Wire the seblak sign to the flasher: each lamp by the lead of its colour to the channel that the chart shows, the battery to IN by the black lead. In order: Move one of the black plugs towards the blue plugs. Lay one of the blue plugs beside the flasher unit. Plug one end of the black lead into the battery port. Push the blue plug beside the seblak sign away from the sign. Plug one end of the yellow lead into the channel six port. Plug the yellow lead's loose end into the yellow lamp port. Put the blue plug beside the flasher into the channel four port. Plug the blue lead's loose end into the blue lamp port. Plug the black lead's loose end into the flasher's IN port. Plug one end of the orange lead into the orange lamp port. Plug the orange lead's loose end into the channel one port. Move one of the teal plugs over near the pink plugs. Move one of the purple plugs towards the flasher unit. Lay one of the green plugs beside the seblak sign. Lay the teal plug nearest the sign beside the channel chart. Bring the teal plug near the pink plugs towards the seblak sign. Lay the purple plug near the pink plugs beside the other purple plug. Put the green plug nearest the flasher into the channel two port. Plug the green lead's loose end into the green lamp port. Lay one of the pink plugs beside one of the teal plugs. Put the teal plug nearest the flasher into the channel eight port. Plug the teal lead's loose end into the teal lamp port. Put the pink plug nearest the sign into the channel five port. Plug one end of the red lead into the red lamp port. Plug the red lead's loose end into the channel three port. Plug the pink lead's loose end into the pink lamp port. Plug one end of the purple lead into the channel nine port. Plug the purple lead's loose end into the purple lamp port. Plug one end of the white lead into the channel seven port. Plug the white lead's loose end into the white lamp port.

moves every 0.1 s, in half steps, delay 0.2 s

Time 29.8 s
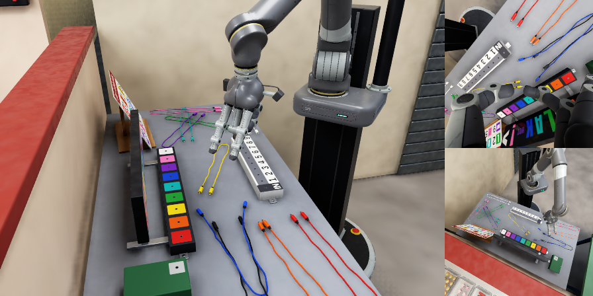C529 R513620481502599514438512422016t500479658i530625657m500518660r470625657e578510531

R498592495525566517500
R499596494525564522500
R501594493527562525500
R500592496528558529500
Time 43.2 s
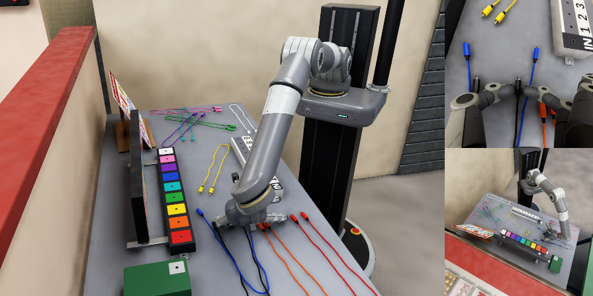C529 R511683465494579560596489524016t500479658i530622659m500518660r470625657e550567493

R500502500
hold
Rt500500501
Rt500503501i500502498m500496500
R500500500t500504501m500495500
R501498502t500504500
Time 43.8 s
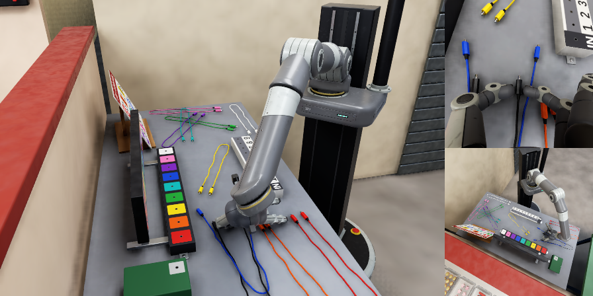C529 R510683465494580560596489524015t500480657i530622659m500518660r470625657e550568493

Rt500504500i500503497m500495500
Rt500504500m500495500
R500500500m500495500
Rt500502498m500495497r500499501
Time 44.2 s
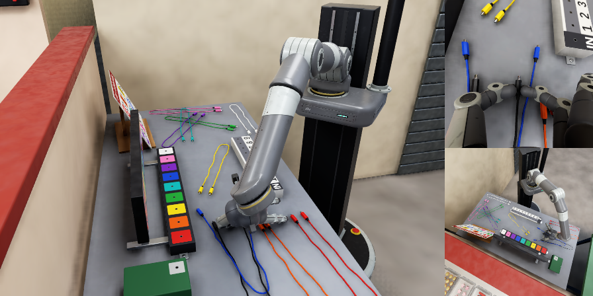C529 R511683465494580560596489524005t500484658i530621660m500512660r470625657e550567493

Rt500509494i500501499m500484489r500494505
Rt500516489i500497503m500474481r500493506
Rt500517488i500493505m500473480r500493506
Rt500515491i500490507m500476484r500492506
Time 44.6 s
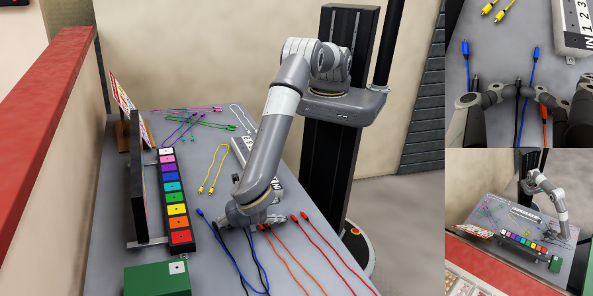C529 R511683465494580560596489524005t500484658i530619662m500512660r470621660e550567493

R500498500t500514491m500477485r500492506
R500490500t500516490i500492505m500475483r500492506
R499478498t500518488i500492505m500472480r500492506
R504454489498504505500t500520486i500492505m500470477r500492505
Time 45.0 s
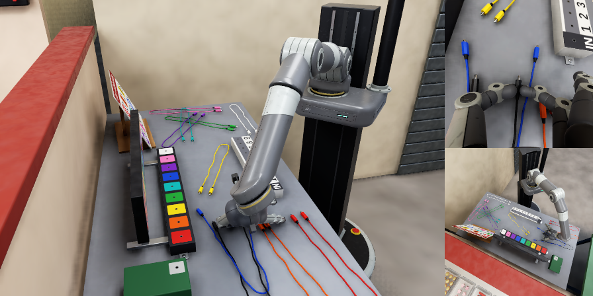C529 R511682465494580560596488524004t500484658i530609669m500512660r470615665e550567494

R512430477494506511500t500517489i500492505m500474482r500492505
R526412451487514521500t500514491i500491504m500478486r500492505
R541408420482522532500t500510493i500494503m500483489r500492505
R552416391476530544500t500512492m500480487r500492505
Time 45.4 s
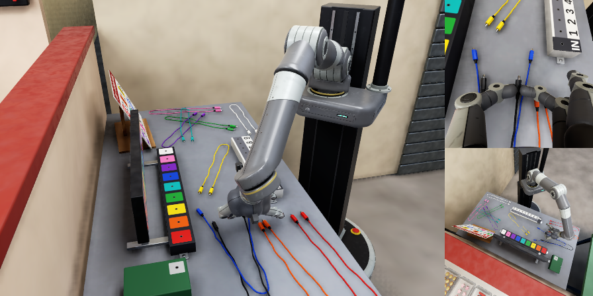C529 R513668459490582556598499519004t500484659i530600675m500512661r470605671e555557495

R554432375469538553500t500514491i500497501m500477485r500495503
R543456376461542555500t500516489i500499500m500475482r500498501
R528480387457542552500t500518488m500472480r500501499
R504494402454540549500t500520486i500499500m500470477r500501499
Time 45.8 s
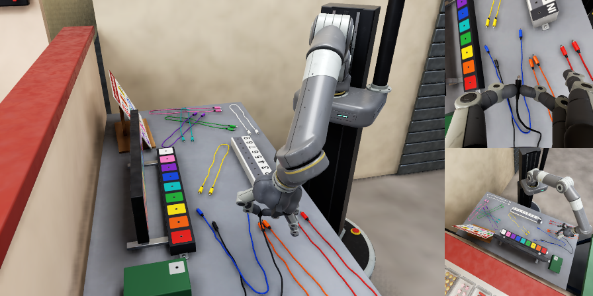C529 R524653433472587541592536487004t500484659i530594677m500512661r470598676e571553491

R481500414451540548500i500499500r500500499
R456502432446540546500r500498501
R432504447444538542500r500497501
R409504464442536537500i500501500r500496502
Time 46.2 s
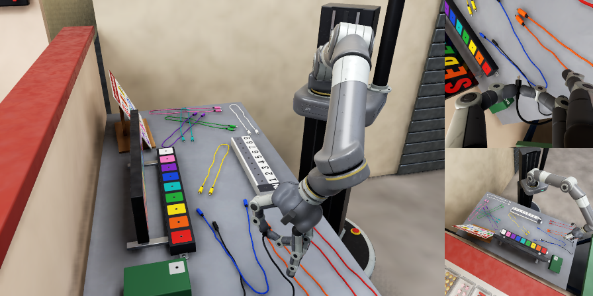C529 R520652413450584522563553443004t500484659i530594676m500512661r470598675e581558486

R391504476441532535500
R377504489440530531500
R370506499441528529500
R375516505445522524500
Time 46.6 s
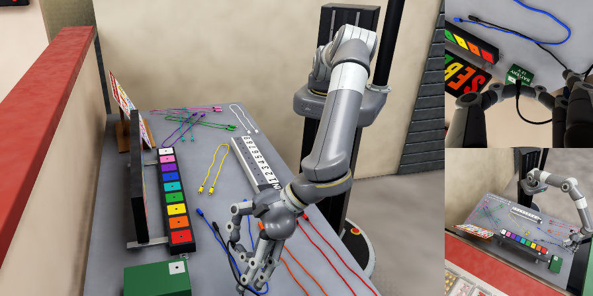C529 R497652406432573504530532410004t500484659i530595676m500512661r470595677e580559486

R391528507454518519500e495534489
R424530507468510512500
R459524505484504507500
R483514506
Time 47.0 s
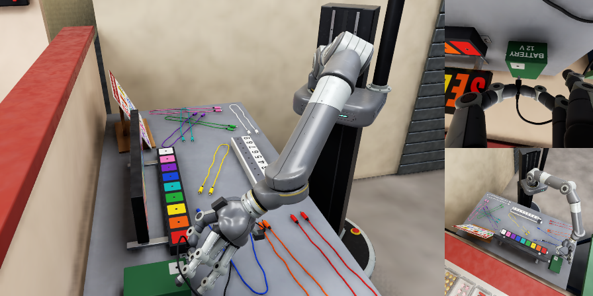C529 R475656406422562492513503401004t500484659i530595676m500512661r470594677e578566484

Rt500520487i500499500m500470478
Rt500517489i500497501m500474482r500497501
Rt500513492i500494502m500479487r500495502
R499502503498500501500t500510493i500496502m500483490r500496501
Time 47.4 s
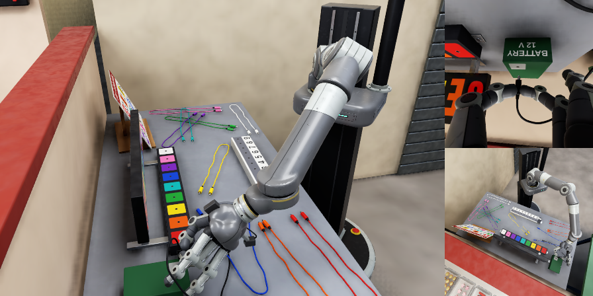C529 R473658407421561490512501401004t500485659i530593677m500512661r470594677e578568483

Ri500499500r500499500
R500500500i500502499r500502499
hold
Rt500510494i500503499r500503499
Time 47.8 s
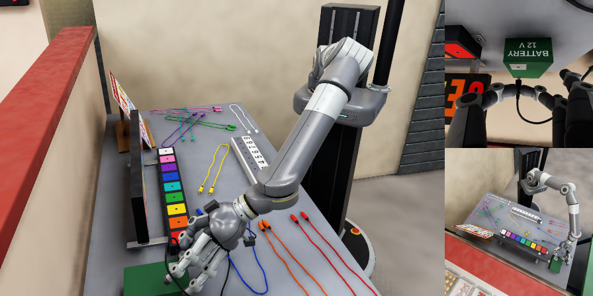C529 R473658407421560490512500401004t500485659i530591678m500512661r470591678e578568483

hold
R496506500501500502500
R491514500
R489520500503500503500
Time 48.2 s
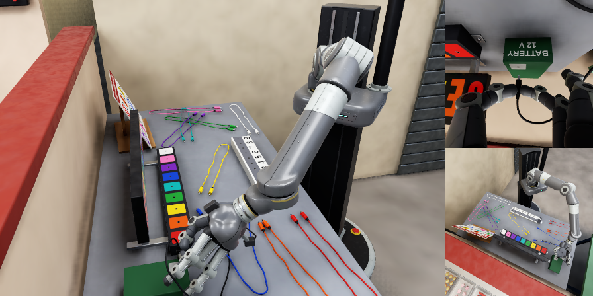C529 R472658407420560490512500401004t500485659i530594677m500512661r470593677e578568483

R489518500
R494516501501500502500
R496514502
R498512501
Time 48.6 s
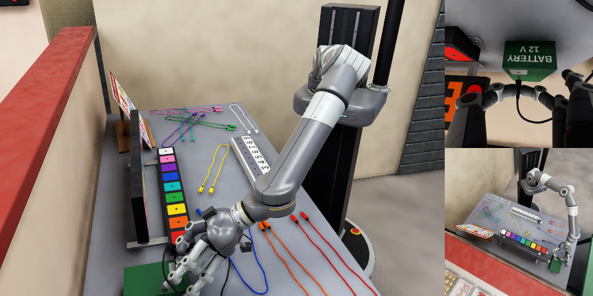C529 R470663407420559491512502401004t500485659i530594677m500512661r470593677e577573482

R500510500
R500508500t500511494i500501500m500482490r500501499
Rt500513492m500479487
R500506500t500515491m500476485
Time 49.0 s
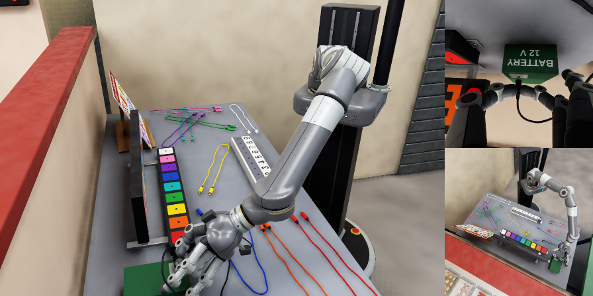C529 R470664407419558491512502401004t500485659i530594677m500512661r470593677e577574482

Rt500517489m500474482r500501500
Rt500519487m500470478
R500510500t500521486m500468476
R500518500
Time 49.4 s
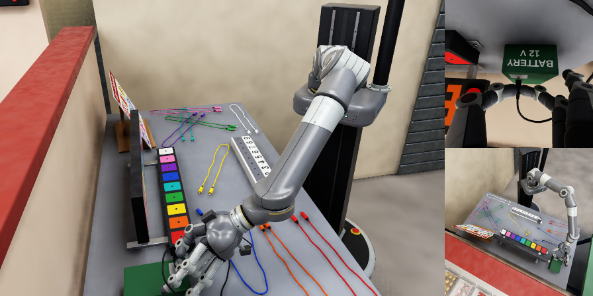C529 R470664407419558491512502401004t500485659i530595677m500512661r470595676e577574482

R502522499
R502524499
R503524501
R500520500
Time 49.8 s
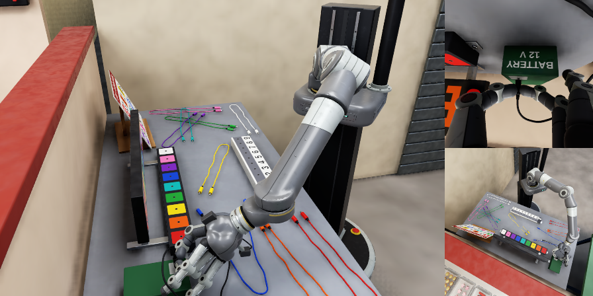C529 R470666407419558491512502401004t500484659i530595677m500512661r470595676e577576482

R500516500
R500514500
hold
hold
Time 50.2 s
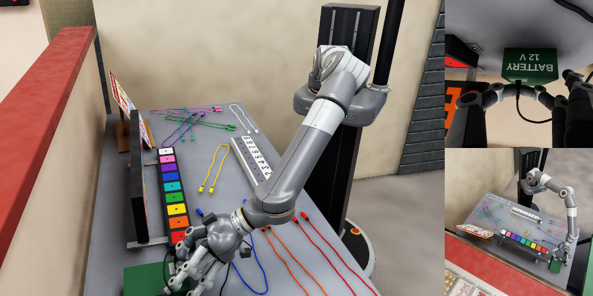C529 R470666407419558491512502401004t500484659i530595677m500512661r470595676e577576482

R499502498500500500500
hold
hold
hold
R500500500
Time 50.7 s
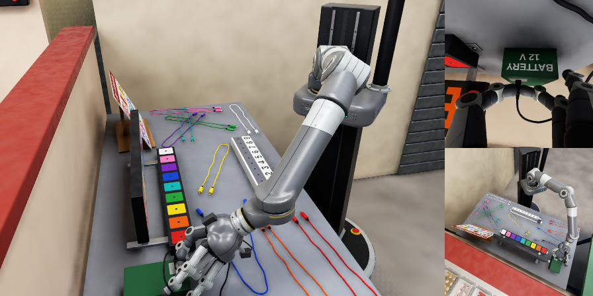C529 R470666407419558491512502401004t500484659i530595677m500511661r470595676e577576482

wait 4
Rt500518488i500505497m500473481r500506497
Rt500508494i500516491m500488491r500517491
Rt500499498i500522486m500502498r500524485
Rt500497499i500517489m500505499r500521486
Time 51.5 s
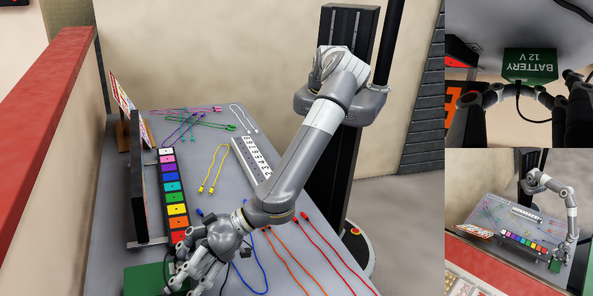C529 R470666407419558491512502401004t500484659i530597676m500511661r470597675e577576482

Rt500496499i500515489m500506499r500515488
Rt500496499r500509492
Rt500498500i500507495m500502500
Ri500505496r500503497
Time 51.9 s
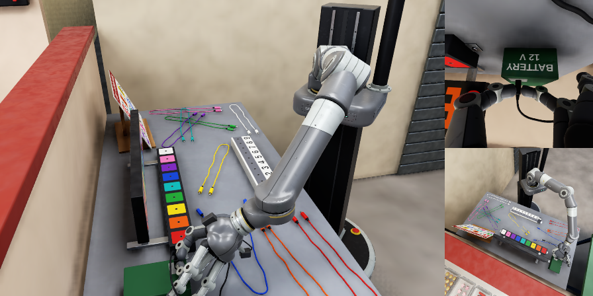C529 R470666407419558491512502401011t500482658i530618662m500516660r470621660e577576482

Rt500501500r500502499
Rt500501500i500501499r500501500
R500504500r500501500
R504508500
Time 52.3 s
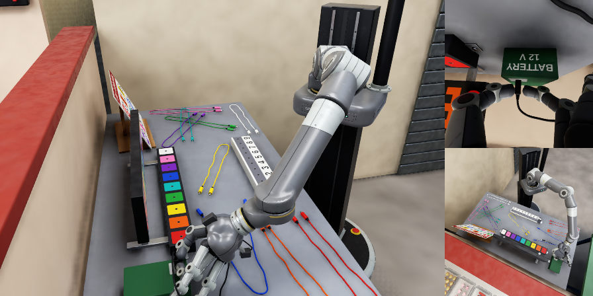C529 R470666407419558491512502401013t500481658i530625657m500517660r470625656e577576482

R514496502
R528476503
R537458503
R536452506
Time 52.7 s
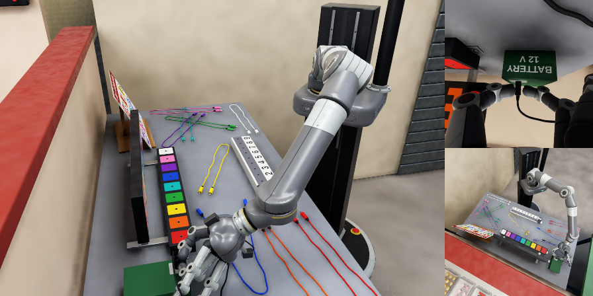C529 R473665407419558491513501401012t500481658i530624657m500517660r470625657e580573482

R526442504
R513432501502500499500
R504418500505500498500
R499408503510498498500
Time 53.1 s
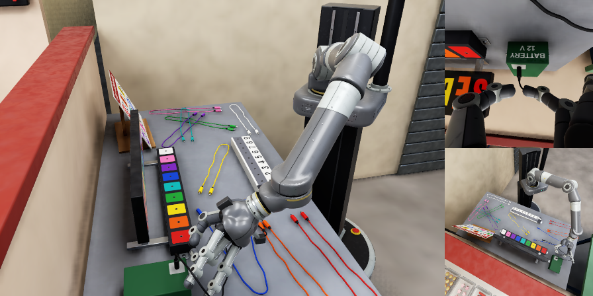C529 R479652408419558491513502401012t500481658i530625657m500517660r470624658e585562484

R498400505525490498500
R498398510542484496500r500502498
R497410512550482493500r500502497e457464526
R495426513553480492500e448480521
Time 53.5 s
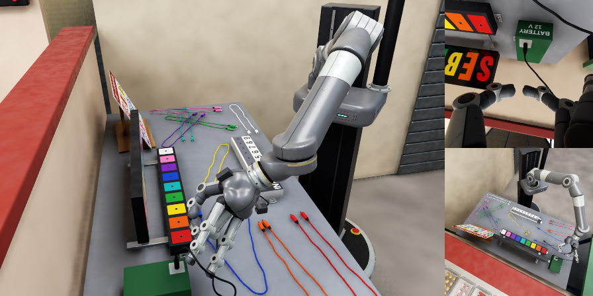C529 R479631410421561496520521404012t500481658i530625657m500517660r470624658e582550490

R493438514555478491500r500503496
R493454514558476487500r500506493
R496470515557476485500r500507492
R494490516559474485500r500506494
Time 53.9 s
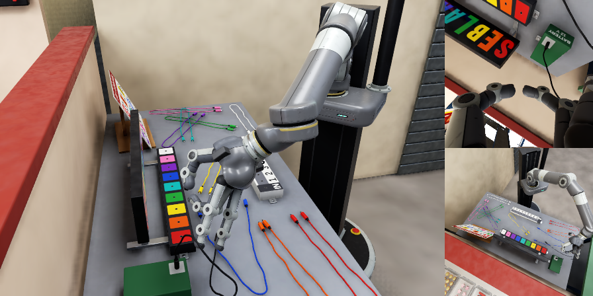C529 R479617413425566509539555426012t500481658i530625657m500517660r470621660e573548492

R494512516560474482500r500505495
R496534521546478475500r500504496
R496552530525486467500
R492546552498500457500
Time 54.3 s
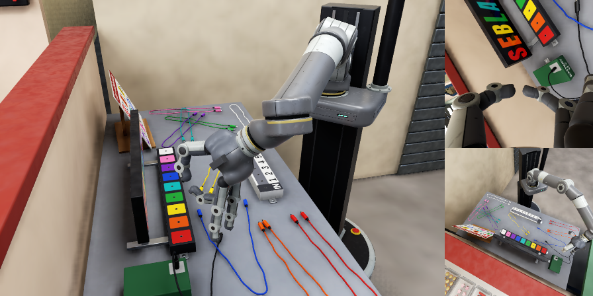C529 R478619417433570523560570462012t500481658i530625657m500517660r470622659e567558490

R493532573476516445500e425424568
R495512592465528441500
R497500606464536444500
R501500611471540454500
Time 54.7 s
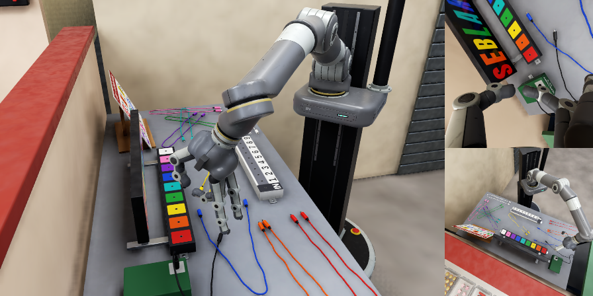C529 R478627432465592517577539450012t500481658i530625657m500517660r470622659e554545503

R504506612477542464500
R503526610484540465500
R500548603490538463500
R497572582493532464500
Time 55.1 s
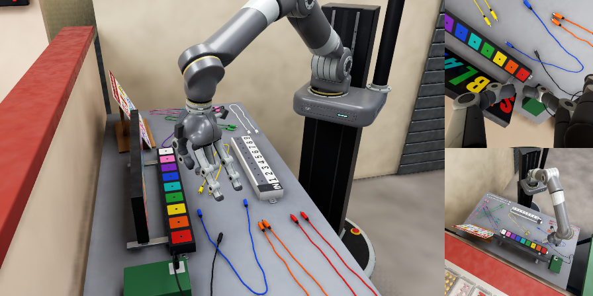C529 R479630456496600505565506424012t500481658i530625657m500517660r470622659e544530523

R498590560494522468500
R499600538496514477500
R500602515500506489500
R500594504
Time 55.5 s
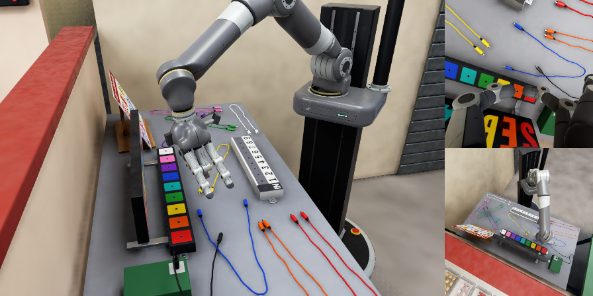C529 R480648470519598499549490414012t500481658i530625657m500517660r470622659e532536529

R500582500
R500562500
R500540500
R500520500498500501500
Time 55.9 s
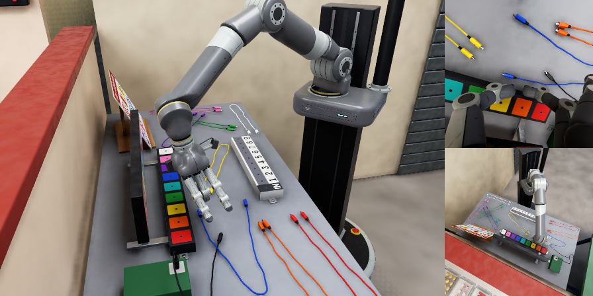C529 R480667470521598500549489413012t500481658i530625657m500517660r470622659e527545526

hold
hold
hold
R500502500499502503500m500499500r500502498
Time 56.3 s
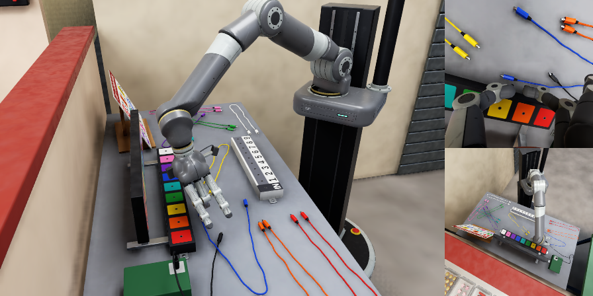C529 R480669470521598499549489413012t500481658i530625657m500517660r470622659e526546526

R498506501494508511500t500502499m500497499
R497510499489514520500t500507496i500495504m500488494r500499500
R497512499487516525500t500503499i500499501m500496498r500503497
R497514499486516528500t500508496i500495504m500488494r500501499
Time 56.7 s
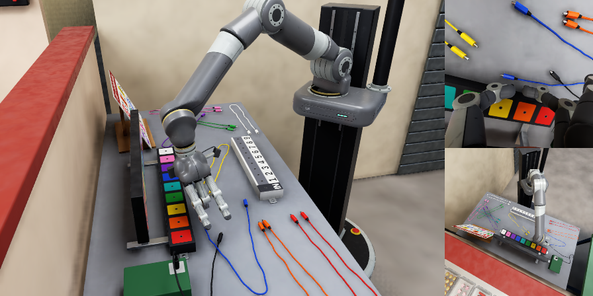C529 R479671470513599494545489411007t500483657i530624657m500514659r470620661e529542527

R497514499486516528500t500499501i500502498m500501502r500506495
R499512498485516526500t500504499i500496503m500493498r500502498
R498512496485516526500t500497502i500504497m500506504r500505496
R497514497486516528500t500498502r500503497
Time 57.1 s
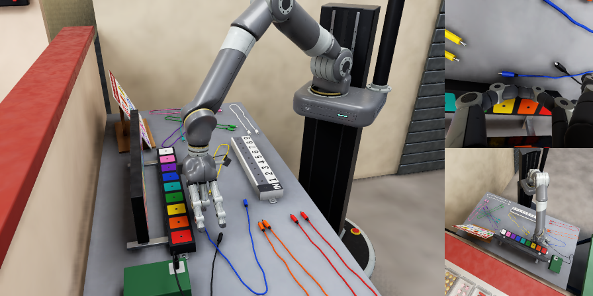C529 R478674469491598484535488407000t500486656i530622659m500508657r470621660e535535527

R497514497486518528500
R499514498485516526500r500502498
R499514498491510519500
R497514499496506511500
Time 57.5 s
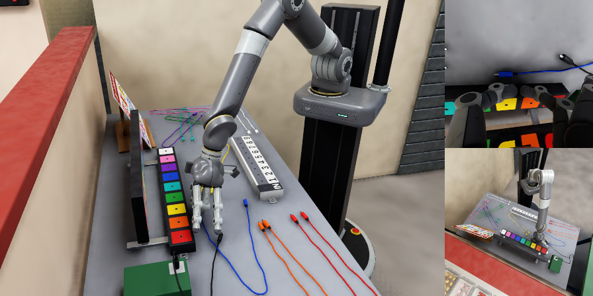C529 R477677468470592476526484405005t500485658i530625657m500513660r470624658e542533522

R500518500
R501520502
R500514500
R500508500
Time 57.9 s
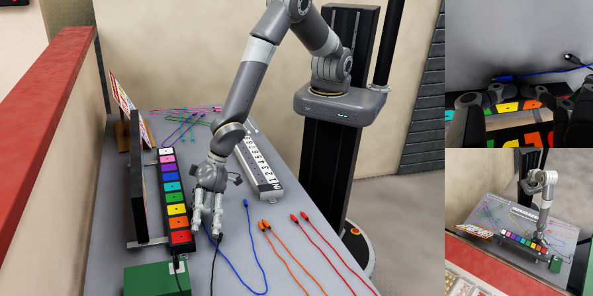C529 R476681469465590475524483404005t500485658i530625657m500513660r470625657e543535518

R503504503
R510502507
R517502514
R522502521
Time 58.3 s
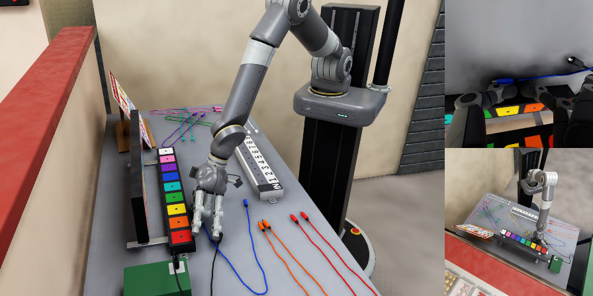C529 R477682469465590475524483404005t500485658i530625657m500513660r470625657e543535518

R525502526
R527500527
R530500528
R528498529
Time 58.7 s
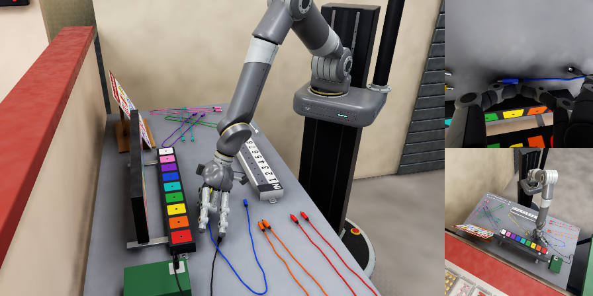C529 R483682474465590475524483404005t500485658i530625657m500513660r470625657e545532520

R528500529
R527500527
R515492513500500500500
R501482502
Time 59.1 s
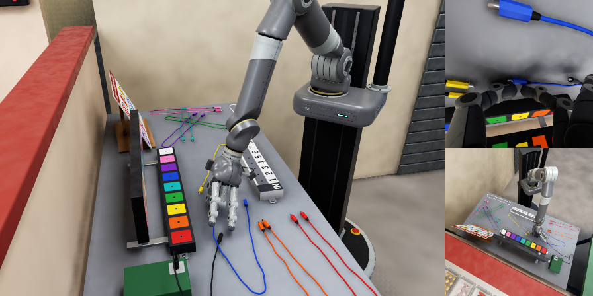C529 R489682481465590475524483404005t500485658i530625657m500513660r470625657e546529522

R496464495
R496452495
R497466499
hold
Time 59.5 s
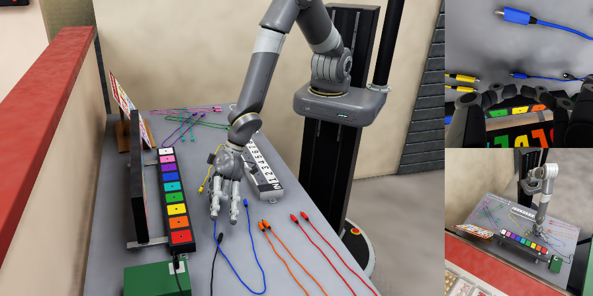C529 R489675480464590475524483405005t500485658i530625657m500513660r470625657e550524525

R499500498
hold
R500498500t500496500m500505500
R499496503501498497500t500494500m500507500
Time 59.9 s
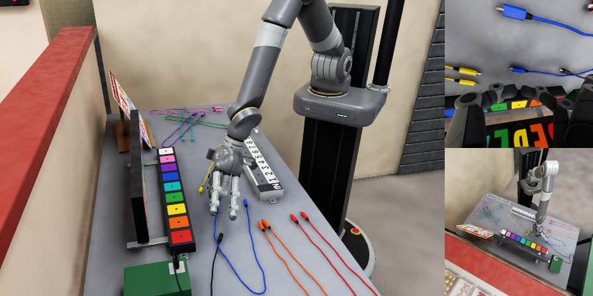C529 R489673480465590475524483404005t500485658i530625657m500513660r470625657e551524525

R496492506504494494500t500494500
R492488517511484486500
R487486530522472475500e451498557
R480488548530458469500e442508557
